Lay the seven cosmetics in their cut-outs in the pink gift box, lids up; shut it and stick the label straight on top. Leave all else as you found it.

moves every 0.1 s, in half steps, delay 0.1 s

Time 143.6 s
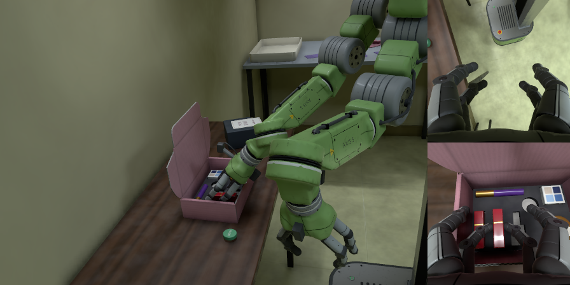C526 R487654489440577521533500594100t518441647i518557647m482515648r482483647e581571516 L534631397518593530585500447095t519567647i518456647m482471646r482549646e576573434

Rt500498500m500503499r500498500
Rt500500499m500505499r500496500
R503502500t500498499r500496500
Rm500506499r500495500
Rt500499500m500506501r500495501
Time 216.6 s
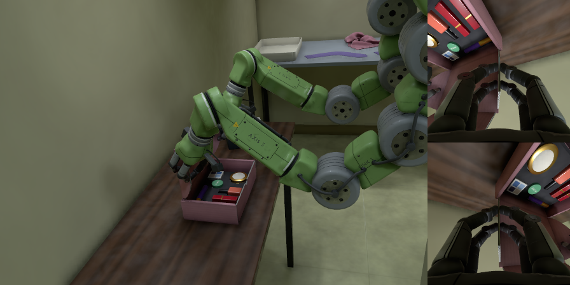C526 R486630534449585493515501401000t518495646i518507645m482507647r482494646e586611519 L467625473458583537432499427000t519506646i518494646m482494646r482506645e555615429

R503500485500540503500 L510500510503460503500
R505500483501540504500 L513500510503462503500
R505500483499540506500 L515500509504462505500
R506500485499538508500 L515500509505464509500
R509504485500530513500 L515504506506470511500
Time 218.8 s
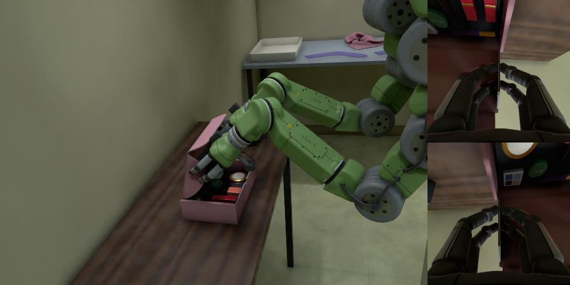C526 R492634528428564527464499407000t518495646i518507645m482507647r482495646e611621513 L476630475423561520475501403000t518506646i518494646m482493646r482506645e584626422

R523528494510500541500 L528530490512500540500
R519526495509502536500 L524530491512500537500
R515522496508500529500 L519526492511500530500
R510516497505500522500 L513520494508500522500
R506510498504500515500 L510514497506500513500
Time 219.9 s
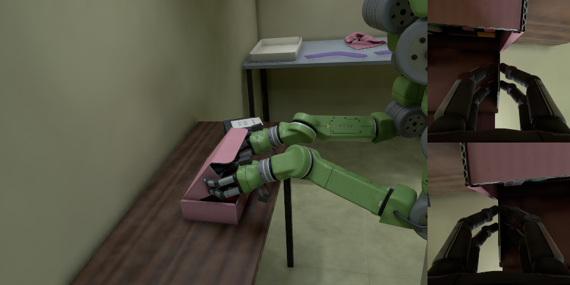C526 R496640526411534531466496406000t518495646i518507645m482507647r482495646e628624515 L482637473408530525474503403000t518506646i518494646m482493646r482506645e600628409

hold
R501498502
hold
Lr501468479
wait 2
Rt500513493i500482491m500477487r500520489
Rt500499500i500499500m500499500r500501500
Ri500501500m500501500r500499500
R500500500t500499500i500502500m500501500r500499500
Rt500500499i500502499m500501499r500499499
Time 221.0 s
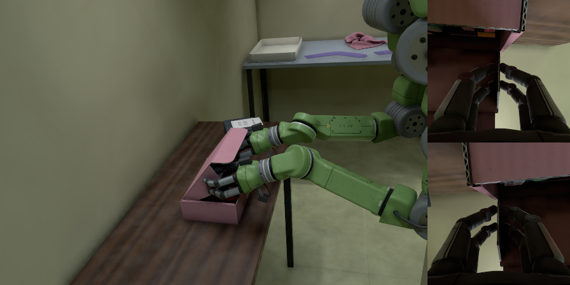C526 R496640527411533531465496406001t518491647i518508646m482510648r482493647e629624515 L482637473408530525475503403000t518506646i518494646m482494646r482506645e600628409

Rt500499499i500503499m500501499r500498499
Rt500492499i500509500m500509499r500490499
Rt500484499i500515501m500515499r500485500
Rt500478500i500519502m500518500r500481501
Rt500480500i500520501m500518500r500481501
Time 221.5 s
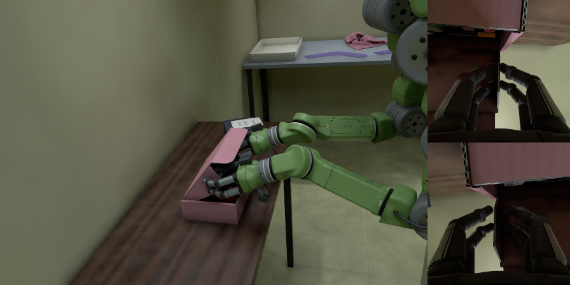C526 R496640527411533531465495406030t518476646i518522646m482522646r482479646e628624515 L482637473408530525475503403000t518506646i518494646m482494646r482506645e600628409

Rt500484501i500520501m500518501r500481501
Rt500486500i500519500m500518500r500481500
Rt500488501i500515500m500515500r500484500
Rt500492500i500508499
Ri500503500
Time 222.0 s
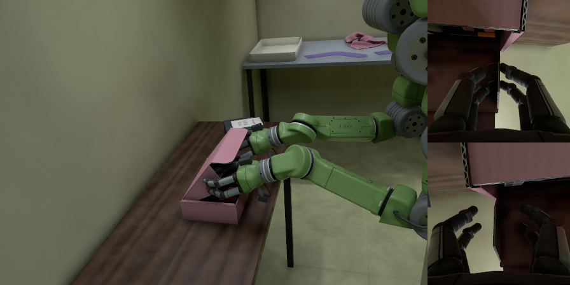C526 R496640527411533531465495406077t518453647i518547647m482546647r482454647e628624515 L482637473408530525475503403000t518506646i518494646m482494646r482506645e600628409

Ri500501500
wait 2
R504498499 Lt500473482i501536473m501535476
R507496497 Li501536473m501535476r501469480
R518492493
R528490490
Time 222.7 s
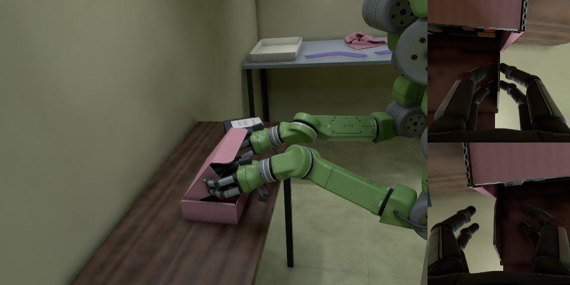C526 R498640526411534531465495406079t518452646i518548647m482547647r482453647e630623515 L482637473408530525475503403000t518506646i518494645m482494646r482506645e600628409

R538486487
R546484483
R552482488
R555484504
R551488534500504500500 L502500499501500502500
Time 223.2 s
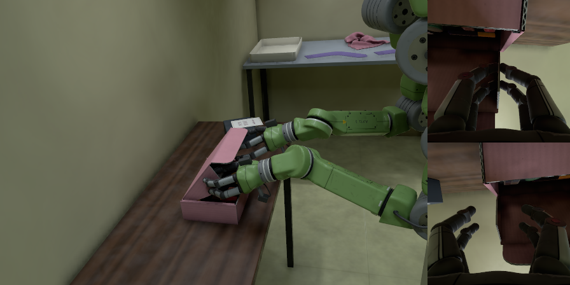C526 R510636524411534531465495406079t518452646i518548647m482547647r482453647e641620519 L482637473408529525475503403000t518506646i518494645m482494646r482506645e600628409

R544494573500510500500 L503502500503500503500
R533492592502516496500 L504506499502498506500
R522486585507520489500 L506510498503500510500
R506476562510516481500 L507514497504500515500
R492468535513504471500 L509518495507500518500
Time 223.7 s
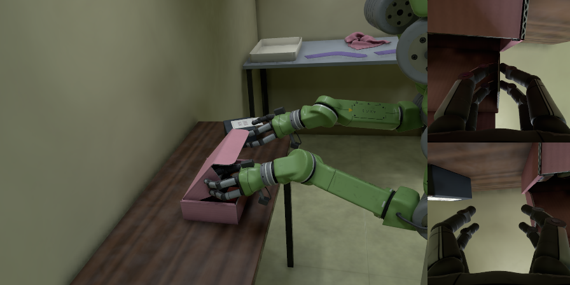C526 R517633543418538543454502411079t518452646i518548647m482547647r482452647e645617511 L483638472406523525475503403000t518506646i518494645m482494646r482506645e602628408

R480462514513492466500 L507518497507500518500
R477460503512486464500 L507516497507500518500
R480460498512484464500 L506514498506500513500
R487462493512482464500 L504510499505500509500
R493464488512482464500
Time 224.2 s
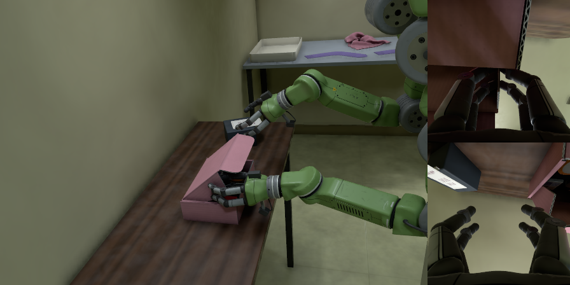C526 R513624544428557539469524408079t518452646i518548647m482547647r482452647e628617511 L485642472404510526474504403000t518506646i518494645m482494646r482506645e603628406

R499464486511482466500
R504466479509480467500
R508470475508480465500
R507474471508478465500
R503478469506478467500
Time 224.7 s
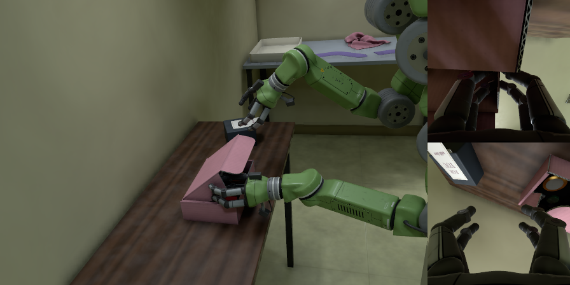C526 R514616539442574534495538408079t518452646i518548647m482547647r482452647e615612513 L485642472404509526474504403000t518506646i518494645m482494646r482506645e603628406

R499484467505476468500
R494488467505476468500
R489494465503474469500
R485498463502474470500
R483500463502474470500
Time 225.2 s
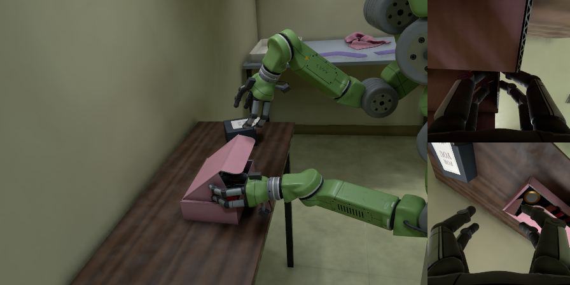C526 R512614530458587525526538411079t518452646i518548647m482547647r482452647e603602513 L485642472404509526474504403000t518506646i518494645m482494646r482506645e603628406

R483500463500472472500
R483502463500472472500e448466496
R481502461499472473500e445474496
R480504462496470473500e445474496
R481504464494470474500e448472496
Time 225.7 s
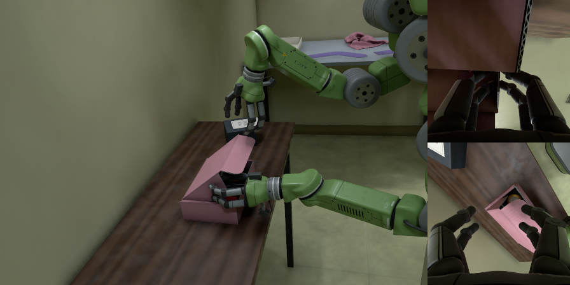C526 R507615520476596516556527422079t518452646i518548647m482547647r482452647e589594512 L485642472404509526474504403000t518506646i518494645m482494646r482506645e603627406

R481504464494470474500
R481504461493470475500
R483506463491470476500
R483506463491470476500
R481508464490468478500
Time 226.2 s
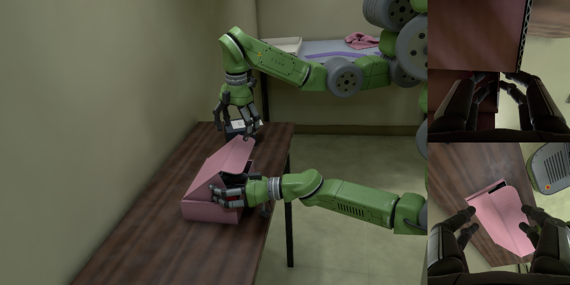C526 R503617510496600506579507439079t518452646i518548647m482547647r482452647e577583511 L485642472404509526474504403000t518506646i518494645m482494646r482506645e603626406

R481508464488468479500
R484510464488470479500
R484512464486470480500
R484518467485472481500
R486532470487476484500
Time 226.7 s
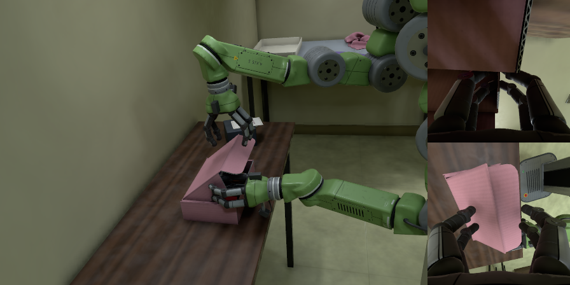C526 R498620500515599496592485463079t518452646i518548647m482547647r482452647e564574509 L485642472404509526474504403000t518506646i518494645m482494646r482506645e603626406

R491538479491484489500
R497536490 Li501536473m501534477r501469481
R502528499498498501500
R503520500e504510502 Le498502501
R501510502
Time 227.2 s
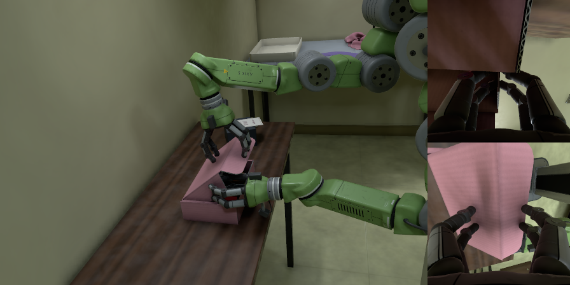C526 R497629497520598494593479471079t518452646i518548647m482547647r482452647e560578508 L485642472404509526474504403000t518506646i518494645m482494646r482506646e603626406

hold
hold
hold
R503500500500500500500 Lt500485492i500521489m500519490r500483492
Lt499500500i500501500m500501500r500499500
Lt500501500i500499500m500499500r500501500
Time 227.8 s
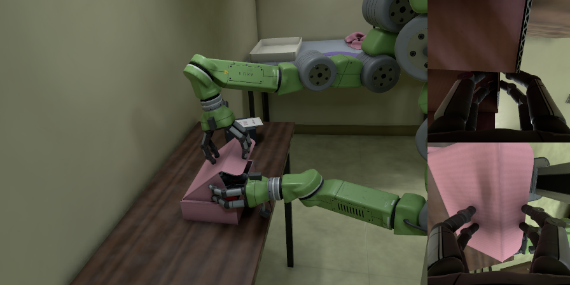C526 R497629498520598494593479471080t518452646i518548647m482548647r482452647e560578508 L485642472404509526474504403000t518507646i518494646m482493646r482507646e603626406

Lt500501500i500499500m500499500r500501500
Lt500501499i500498499m500499499r500502499
Lt500501499i500497499m500498499r500502499
Lt501508500i500491501m500491500r500510500
Ri500499500 Lt501515500i500485501m500485500r500515501
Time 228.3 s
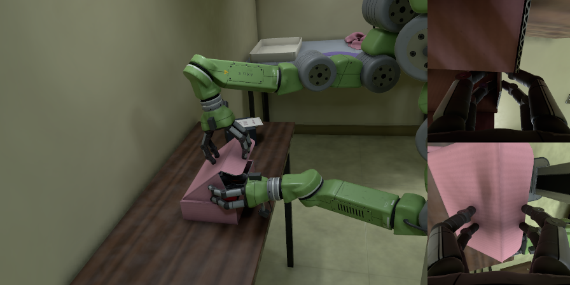C526 R497629498520598494593479471080t518452646i518548647m482548647r482452647e561578508 L484642472404509526474504403007t518512646i518489645m482489646r482511646e603626406

Lt501519500i500483501m500484501r500517501
Lt500511500
Lt500504500
hold
hold
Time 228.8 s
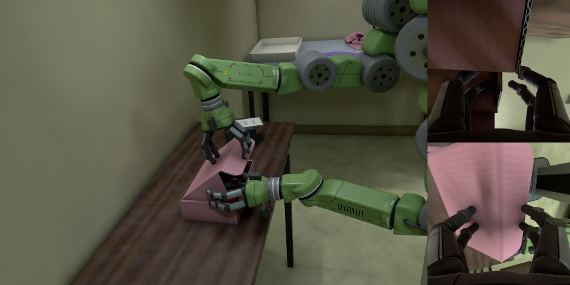C526 R497629498520598494593479471079t518452646i518548647m482548647r482452647e561578508 L485642472404509526474504403040t519528646i518473646m482473647r482528647e603626406

hold
L504500499
L509498498
L517498496
L526498494
L535498492
L542496489
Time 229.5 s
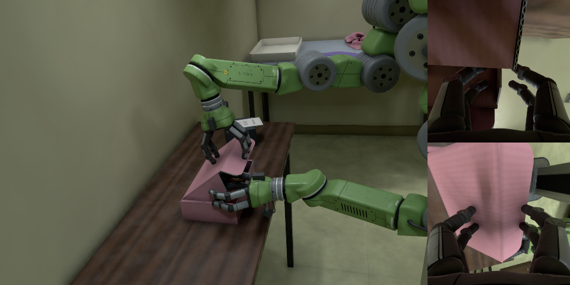C526 R497629498520598494593479471079t518452646i518548647m482548647r482452647e561578508 L488642471404509526474505403040t519528646i518473646m482473647r482528647e606625403

L542496479498496501500
L532498464500488500500
L514498445500478500500
L493498428500468500500
L476496426499466493500
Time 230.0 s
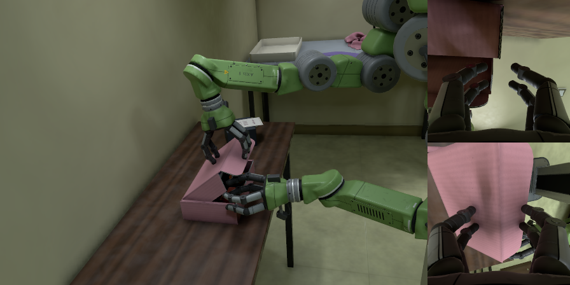C526 R497629498520598494593479471079t518452646i518547647m482548647r482452647e560578508 L495641461402509516485504401040t519528646i518473646m482473647r482528647e610623397

L464492439498474478500
L459488459502486468500
L461486475511494466500e486512537
L466482489519496469500e479514538
L469482497527496476500e472512536
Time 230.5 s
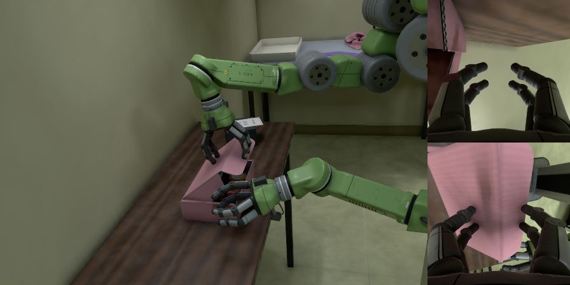C526 R497629498520598494593479471079t518452646i518547647m482548647r482452647e560578508 L486640449405530501502509400040t519528646i518473646m482473647r482528647e608626405

L472482500533494481500e471508531
L473482499536490484500
L474482500536490484500
L474484500536490484500
Ri500501500 L474484500535488482500
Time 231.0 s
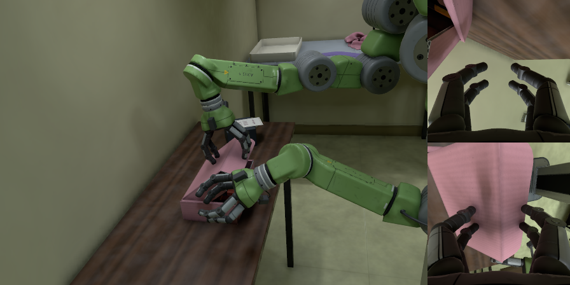C526 R497629498520598494593479471079t518452646i518547647m482548647r482452647e561578508 L478636448411545506512537408040t519528646i518473646m482473647r482528647e601627412

Ri500501500 L474484500535488482500
Ri500501500 L476484502535488482500
Ri500499500 L477486503535486482500
Ri500499500 L478488505532486482500
L479490509532486482500
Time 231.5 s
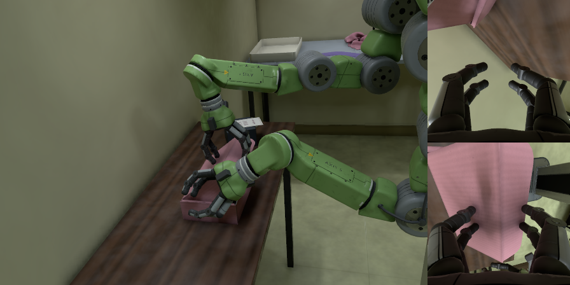C526 R497629498520598494593479471079t518452646i518548647m482548647r482452647e561578508 L472633449418555512529560425040t519528646i518473646m482473647r482528647e589627417

L480492511532486482500
L480490514532484482500
L481494515530484480500
L483494517530484480500
L484496518529484479500
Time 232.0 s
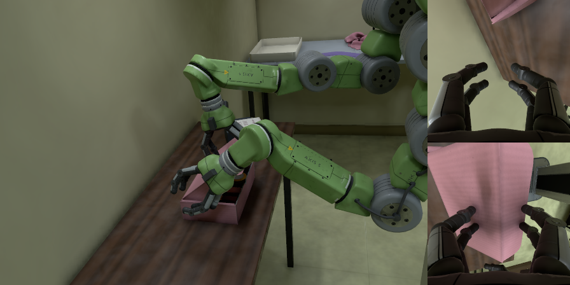C526 R497629498520598494593479471079t518452646i518548647m482548647r482452647e561578508 L466632452426564518549571449040t519528646i518473646m482473647r482528647e578625420

L485496520529482479500
L486500524529482479500
L487500526529482479500
L487500526528482477500
L487500526528480477500
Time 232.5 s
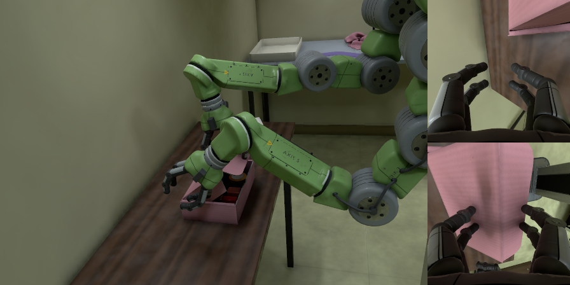C526 R497629498520598494593479471079t518452646i518548647m482548647r482452647e561578508 L462632458435572525568570478040t519528646i518473646m482473647r482528647e568622423

L487500526526480479500
L489500527525480477500
L489502527525480477500
L489500527525480477500
L487500526524480475500
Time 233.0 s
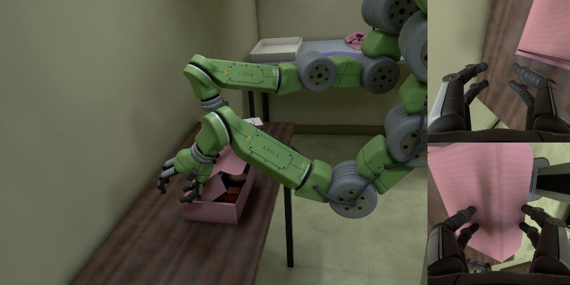C526 R497629498520598494593479471079t518452646i518548647m482548647r482452647e561578508 L459633465445578531583556506040t519528646i518473646m482473647r482528647e559618426

L487500526522480477500
L487502526521478475500
L490504526521478475500
Ri500500501 L490504526521478475500
Ri500500501 L490506526521478475500
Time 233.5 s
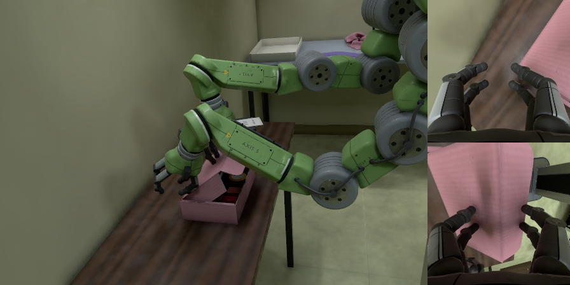C526 R497629498520598494593479471079t518452646i518548647m482548647r482452647e561578508 L456634472457582538589532532040t519528646i518473646m482473647r482528647e550613428

Ri500500501 L492506525520478474500
Ri500500499 L492508525520478474500
Ri500500499 L493510523519478472500
L495512525519476472500
L495512525516476472500
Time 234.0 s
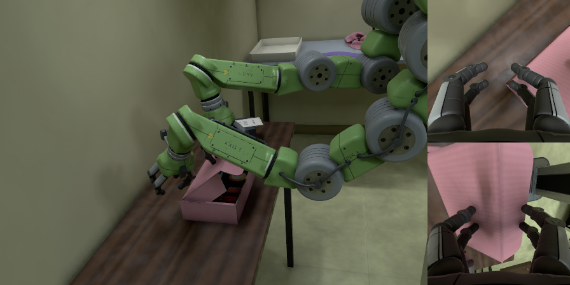C526 R497629498520598494593479471079t518452646i518548646m482548647r482452647e561578508 L453636479469584545585503553040t519528646i518473646m482473647r482528647e543608430

L496512524516478472500
L496512524516478472500
L498516523514478473500
L499516524513476471500
L499518524513476471500
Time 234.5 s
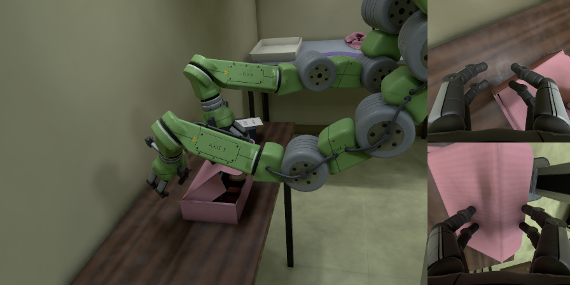C526 R497629498520598494593479471079t518452646i518548646m482548647r482452647e561578508 L452640486480584551569475568040t519528646i518473646m482473647r482528647e537603432

L499518527512478470500
L501522530512478470500
L506526536510480471500
L514534546510482477500
L519538549506488485500
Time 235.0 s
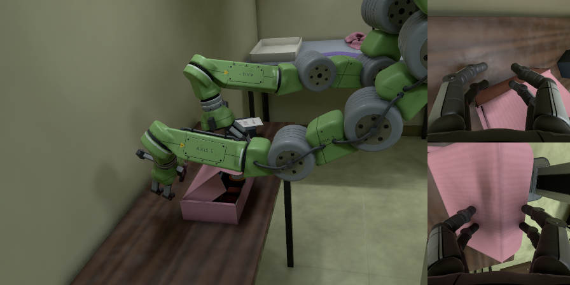C526 R497629498520598494593479471079t518452646i518548646m482548647r482452647e561578508 L453647494492582556545452575040t519528646i518473646m482473647r482528647e531597436

L525538549
L525528537
L525516518
L520506502
L513500497
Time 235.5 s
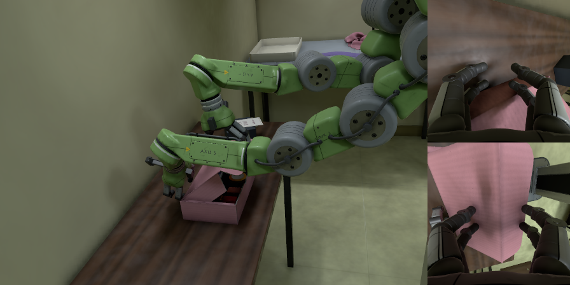C526 R497629498520598494593479471079t518452646i518548646m482548647r482452647e561578508 L458654503494582557540449576040t519528646i518473646m482473647r482528647e534600439

L509500498
hold
Lm500499500
hold
Rm500499500
hold
R502502499501500504500 Lr500501500
R502506499503500507500 Lm500500499
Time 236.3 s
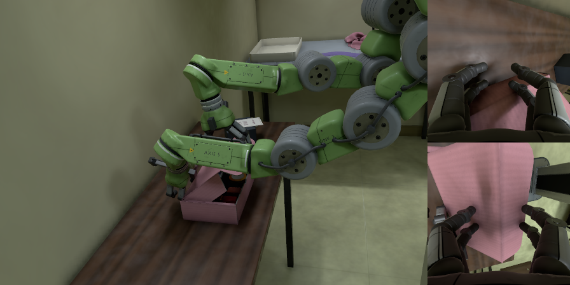C526 R497629498520598494593479471080t518452646i518548646m482548647r482452647e561578508 L459655503494582558540449576040t519528646i518473646m482472647r482527647e535600438

R503512500503500510500
R501516502504500515500e520526499
R501520502505500516500e524526498
R498522501505500516500
R496524501505500516500i500499501
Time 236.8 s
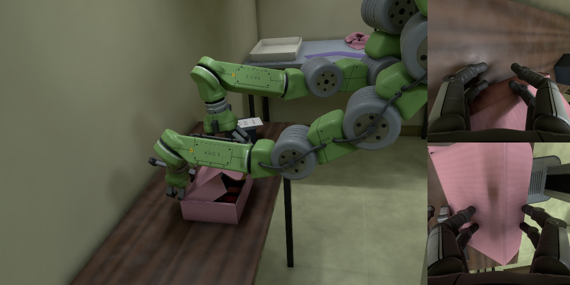C526 R496633498509600497595490470080t518452646i518548646m482548646r482452647e567585508 L459655503494582558540449576040t519528646i518473646m482472646r482527647e535601438

R496524501505500516500
R496524501505500516500m500497501 Lm500499501
R497524503504500515500i500497500
R497524503504500515500t500501500i500498500r500501500
R498526501505500516500t500505500i500492500m500491500r500507500
